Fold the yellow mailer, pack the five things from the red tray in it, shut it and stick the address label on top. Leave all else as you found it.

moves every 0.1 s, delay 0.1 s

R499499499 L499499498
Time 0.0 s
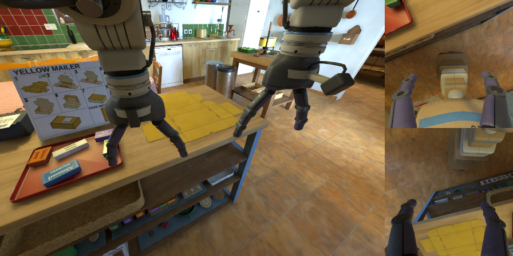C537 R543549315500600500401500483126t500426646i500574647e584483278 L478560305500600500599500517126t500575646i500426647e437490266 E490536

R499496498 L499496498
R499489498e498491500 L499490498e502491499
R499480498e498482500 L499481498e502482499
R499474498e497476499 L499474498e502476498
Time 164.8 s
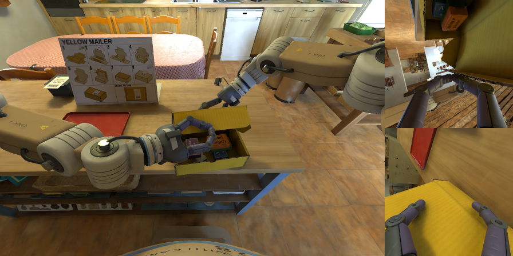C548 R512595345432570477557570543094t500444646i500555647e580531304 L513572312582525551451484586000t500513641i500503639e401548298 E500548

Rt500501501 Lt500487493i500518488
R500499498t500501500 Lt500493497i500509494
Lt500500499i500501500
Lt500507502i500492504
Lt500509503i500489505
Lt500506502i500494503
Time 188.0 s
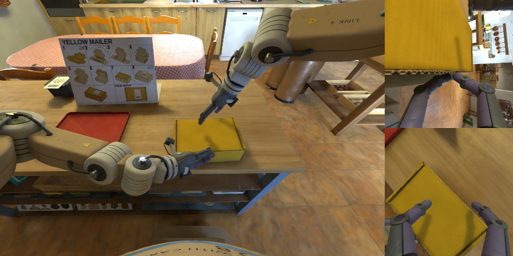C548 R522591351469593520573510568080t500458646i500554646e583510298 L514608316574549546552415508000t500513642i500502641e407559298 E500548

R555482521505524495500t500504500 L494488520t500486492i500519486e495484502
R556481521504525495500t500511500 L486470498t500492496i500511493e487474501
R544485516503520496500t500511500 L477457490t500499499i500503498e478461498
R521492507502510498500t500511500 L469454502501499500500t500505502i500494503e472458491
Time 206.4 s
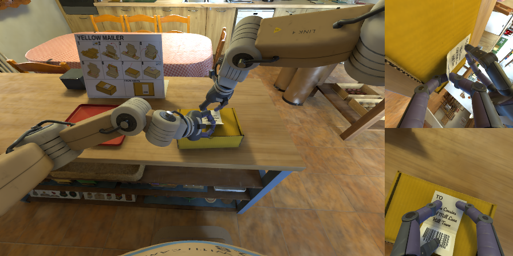C548 R520599362488593536595500532025t500479646i500521646e567517301 L519598341561555557501427569000t500506645i500496645e421570298 E500548

R500510497
R501510497
Ri500500501
Rt500504499i500494499
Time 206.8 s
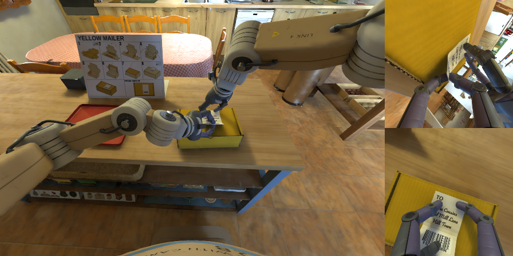C548 R520599362487592537595500532025t500479645i500522645e568517302 L520598342561555557502427568000t500506645i500496645e421570298 E500548

Rt500508498i500488497
Rt500513496i500481494
Rt500512496i500483494
Rt500494503i500510504 Lt500486493i500521488
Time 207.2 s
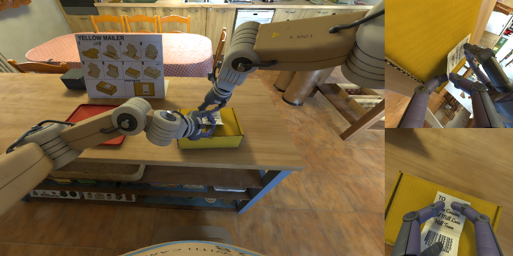C548 R519600361486592536594502533001t500488642i500506640e568518302 L520598342562555557502427569000t500506645i500496645e421570298 E500548

R506506499500500498500t500488505 Lt500499500i500501500
Rt500485506 Lt500502500i500498500
Rt500485505i500512504 Lt500504500i500496500
Rt500485505i500513504 Lt500507500i500493500
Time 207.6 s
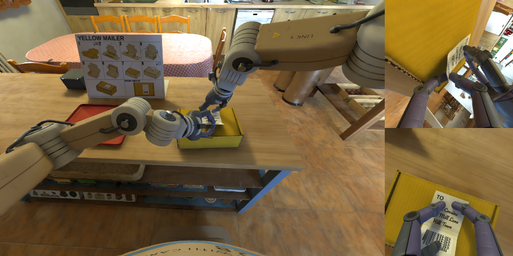C548 R520600362487592536594501533012t500485643i500513644e568517302 L519598342561555557502427568000t500509645i500493646e421570298 E500548

R500499499500500500500t500484505i500514504 Li500491500
Rt500483506i500515505 Li500491501
Rt500486504i500512504 Li500493501
Rt500492502 Li500494501
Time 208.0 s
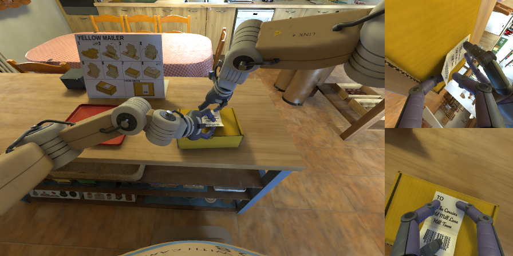C548 R519599362486592536594501533033t500473648i500523647e568517301 L519597342561555557501427569011t500514646i500486646e421570298 E500548

Rt500495501
Rt500497501 Li500495501
R502508498t500499500 Li500495502
R503514497499500498500t500501500i500506502
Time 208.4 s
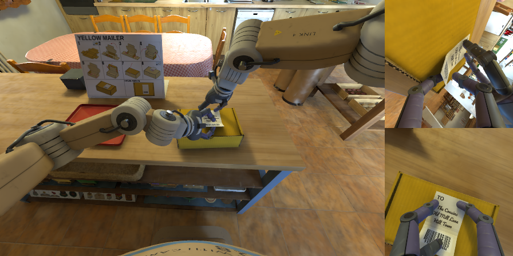C548 R519599362486592537594501533035t500471648i500523647e568517301 L519597342561555557501427569013t500515646i500485646e421570298 E500548

R503515497t500502499i500505501
Rt500503499 L501500498500501500500
R504515497498499498500t500504500i500504502 L501500495
Rt500505500i500503502 L502500492
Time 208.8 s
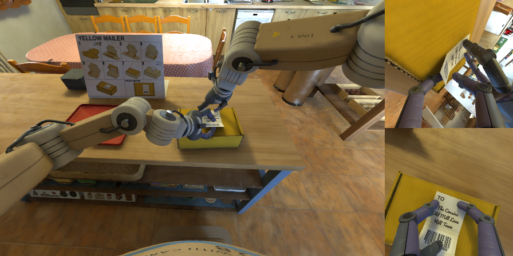C548 R519599362487592537594501533035t500472647i500524646e568517302 L519597342562555557502427568013t500515646i500484647e421570299 E500548

R504514497t500506500i500502503 L502499489i500497500
Rt500507499 L502499487
Rt500508499i500501503 L503498485
Rt500509499i500500503 L503497483
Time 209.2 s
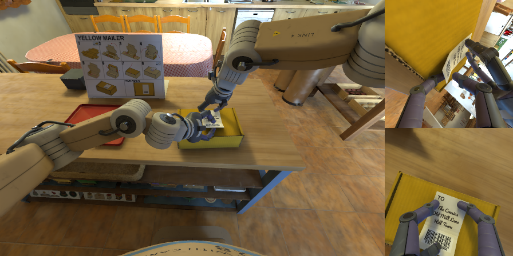C548 R519599361487592536594501533035t500473647i500524646e568517301 L519598339561555558501427568011t500515646i500487647e421571298 E500548

Rt500510499 L503497482
Rt500507499i500501503 L501498490
Ri500500502 L502499492i500499500
L502499492i500500499
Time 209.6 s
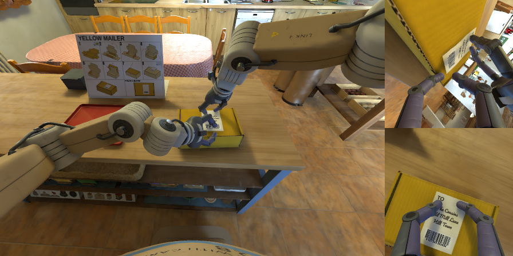C548 R520599362488592537594499533026t500480646i500522647e567517302 L520597334562555557502427568015t500515646i500483647e421571298 E500548

L502499491i500501500
L501499491i500502500
Rt500503499i500500502 L501498494
hold
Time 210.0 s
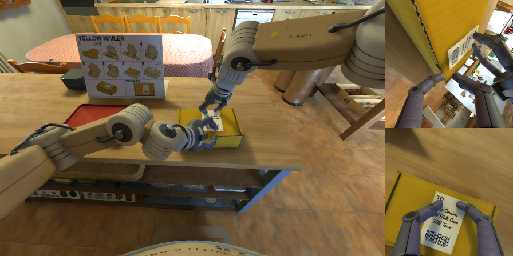C548 R520599362488592537594499533026t500480646i500522646e567517302 L520597331562555557502427568013t500515646i500485647e422572298 E500548

Rt500502500 Li500501500
hold
Rt500501500i500500503
hold
Rt500500501 L501499499
L502500499
Rt500500501
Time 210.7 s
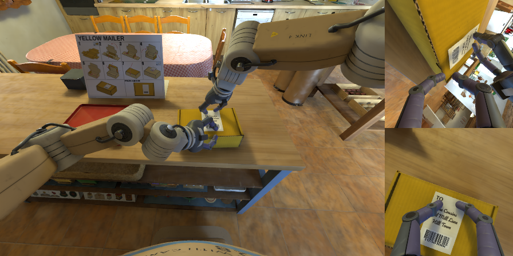C548 R520599362488592537594499533024t500480646i500521646e567517302 L520597331562555556502427568012t500515646i500485647e422572298 E500548

hold
Rt500499500 L500499500
hold
R502510495498500500500 L492497499501500500500
R502501490t500499501i500502503 L477493497502501500500
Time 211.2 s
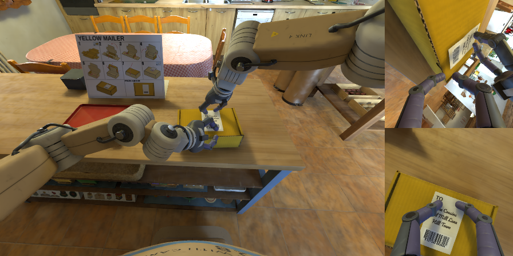C548 R520599362488592537594499533024t500479646i500520646e567517302 L521597331562555556502427568012t500515646i500485647e421572298 E500548

R502496482498501500500 L463489496502501500500t500512500i500489500
R502495474i500504502 L456487497503501499500t500523500i500477500
R502499474 L453485503503501499500t500532500i500467500
R501509482i500500498 L451484509503503499500t500528500i500470500
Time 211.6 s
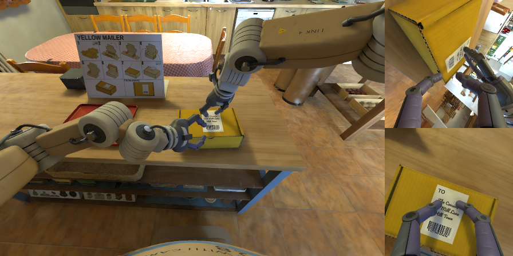C548 R521598354489593536595499532028t500478647i500522649e572514300 L505593330563552558502425566045t500532646i500471647e404569293 E500548

R501513490i500499498 L448483515503504498500
R501512494i500498498 L446483517503504497500i500491499
R501506493t500499500 L446483517502503498500
R502498489 L445483517502502498500
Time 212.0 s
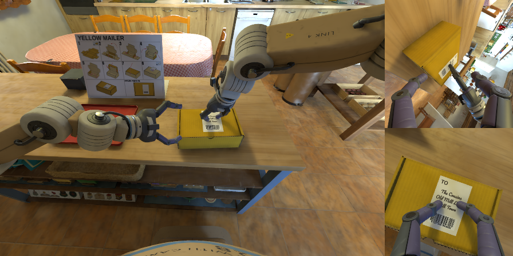C548 R521599352488592537595499532027t500480646i500523646e573515301 L483586337567548557503422562091t500554646i500446647e383565281 E500548

R503493484i500498500 L446483515
R503493478 L445484512
R502500477 L455487508
R501510484i500500501 L476493504500501500500
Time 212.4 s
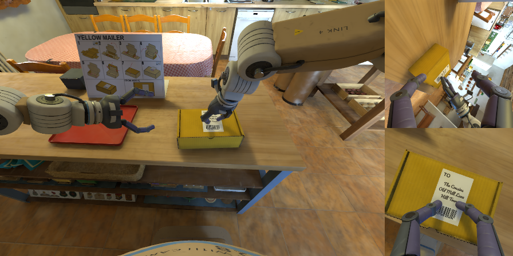C548 R521598345488593536595499532026t500478646i500521646e576512299 L460580342568546557503421561092t500554646i500446647e370557268 E500548

R502514492
R502509496
R503502497
R505487497
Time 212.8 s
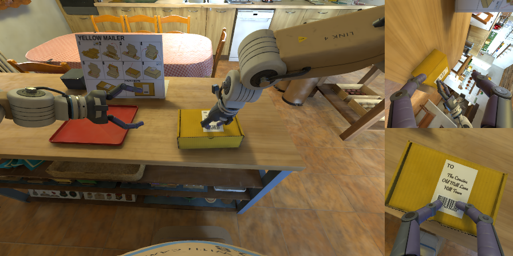C548 R521600343488592537595500532026t500478646i500521646e576513300 L457579344569546556503421561092t500554646i500446647e369557268 E500548

R513474499t500487501i500514501
R526469502t500476500i500525500
R540473505t500470500i500531500
R549477507i500522499
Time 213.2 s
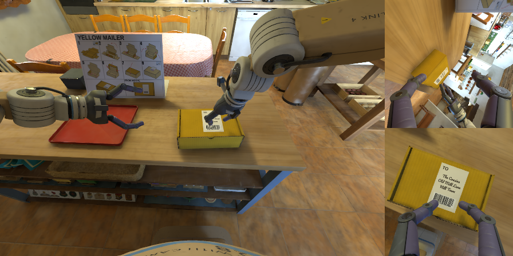C548 R529590343488593536595500532061t500460647i500537647e586507296 L457579343569546556503421561092t500554646i500446647e369557267 E500548

R551479507
R552479507
R544482506e528494484
R529488503
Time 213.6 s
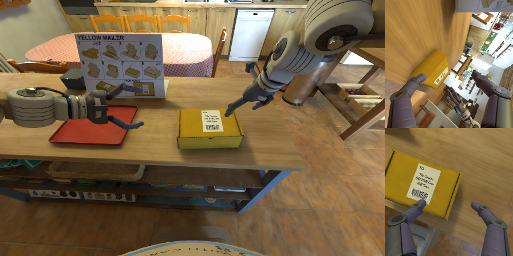C548 R546583346488593536595500532092t500445646i500554647e598505290 L457579343569546556503421561092t500554646i500446647e369557267 E500548

R513494501
R505497500
hold
hold
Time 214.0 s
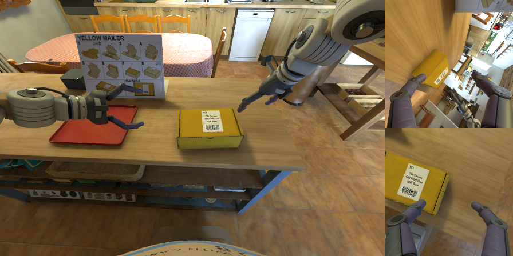C548 R555580347488593536595500532092t500445646i500554646e603504287 L457580343569546556503421561092t500554646i500446647e369557267 E500548

hold
hold
hold
hold
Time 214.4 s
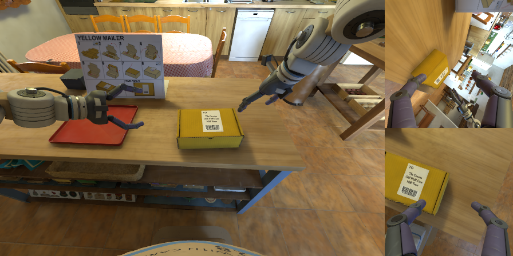C548 R554580347488593536595500532092t500445646i500554646e603504287 L457579343569546556503421561092t500554646i500446647e369557267 E500548

hold
hold
hold
hold
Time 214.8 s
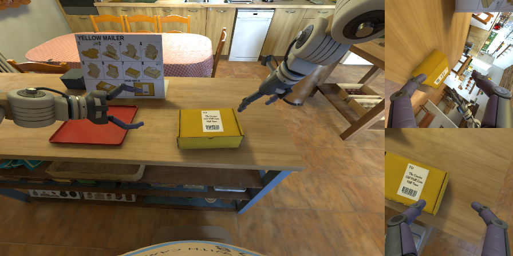C548 R554580347488593536595500532092t500445646i500554646e603504287 L457579343569546556503421561092t500554646i500446647e369557267 E500548

done
